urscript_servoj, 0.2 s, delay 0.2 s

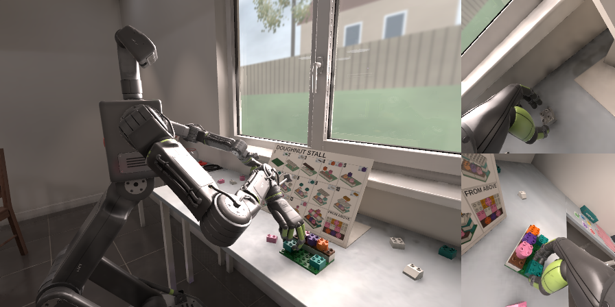R joints 35 47 -53 109 21 -112 116, 432 -329 793, 1 -1 -100, 26 -97 1, 25, tips 15 26 124, 24 66 125, 7 66 125, -10 43 56, -22 42 51. L joints 66 34 -86 90 33 -72 81, 573 166 808, 0 0 -100, -96 -27 0, 44, tips 15 -18 125, 23 -76 125, 6 -76 125, -10 -40 66, -21 -39 59. Torso joints 407. Base. Camera 31 -883 1234, 35 91 -22, 93 -36 -3
servoj([0.6034, 0.8139, -0.9185, 1.8949, 0.3680, -1.9541, 2.0319]) # right
rq_move(187) # right
set_thumb([0.015, 0.026, 0.124]) # right
set_index([0.024, 0.066, 0.125]) # right
set_middle([0.007, 0.066, 0.125]) # right
set_ring([-0.010, 0.043, 0.056]) # right
set_little([-0.022, 0.042, 0.051]) # right
servoj([1.1590, 0.6011, -1.4987, 1.5704, 0.5793, -1.2529, 1.4123]) # left
rq_move(139) # left
set_thumb([0.015, -0.018, 0.125]) # left
set_index([0.023, -0.076, 0.125]) # left
set_middle([0.006, -0.076, 0.125]) # left
set_ring([-0.010, -0.040, 0.066]) # left
set_little([-0.021, -0.039, 0.059]) # left
set_torso([0.407])
set_base([0.000, 0.000, 0.0000])

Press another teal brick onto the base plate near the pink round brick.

servoj([0.6058, 0.8049, -0.9208, 1.8831, 0.3634, -1.9513, 2.0287]) # right
rq_move(226) # right
set_thumb([0.020, 0.059, 0.111]) # right
set_index([0.021, 0.048, 0.120]) # right
set_middle([0.006, 0.051, 0.118]) # right
servoj([1.1590, 0.6004, -1.4987, 1.5687, 0.5798, -1.2521, 1.4115]) # left
set_thumb([0.015, -0.017, 0.125]) # left
set_base([0.000, 0.000, -0.0001])
